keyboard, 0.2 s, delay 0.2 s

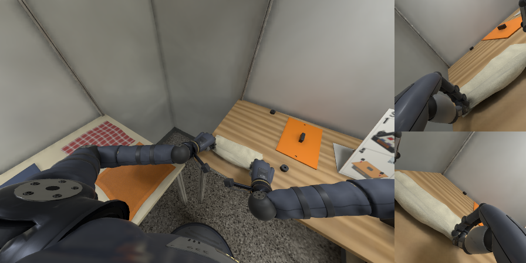R 244 543 256, 19 90 39, 39 -43 81, 0, tips 14 39 125, 24 51 126, 6 51 126, -10 43 57, -22 41 51. L 72 542 375, 30 90 32, -62 44 -65, 0, tips 15 -40 125, 24 -47 124, 6 -52 126, -10 -42 57, -22 -41 51. Base. Head 20 49. Camera 574, 0 75 66, 100 0 0

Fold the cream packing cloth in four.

R> z21 thumb 0 -1 0 index 0 -1 -1 ring 0 0 1 L> z21 index -1 -2 0 middle 0 -1 0 little 1 1 2
